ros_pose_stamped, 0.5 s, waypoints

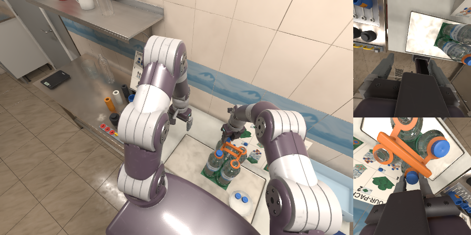R 491 40 312, 0 0 -100, -73 68 0, 36. L 401 279 377, 1 0 -100, -1 -100 0, 94. Base. Camera 5 42 1062, 49 32 -81, 55 -84 0
right_pose: {position: {x: 0.4905, y: 0.0402, z: 0.3122}, orientation: {x: 0.397, y: -0.918, z: 0.000, w: 0.001}}
right_gripper: {position: 0.0360}
left_pose: {position: {x: 0.4011, y: 0.2794, z: 0.3774}, orientation: {x: 1.000, y: -0.007, z: 0.005, w: 0.001}}
left_gripper: {position: 0.0936}
base: {forward: 0.0000, left: 0.0000, turn_left: 0.000}

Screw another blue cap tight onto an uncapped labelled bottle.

right_pose: {position: {x: 0.4903, y: 0.0396, z: 0.3115}, orientation: {x: 0.591, y: -0.807, z: 0.003, w: 0.002}}
right_gripper: {position: 0.0381}
left_pose: {position: {x: 0.4009, y: 0.2795, z: 0.3774}, orientation: {x: 1.000, y: -0.007, z: 0.005, w: 0.000}}
left_gripper: {position: 0.0940}
base: {forward: 0.0001, left: 0.0000, turn_left: 0.000}
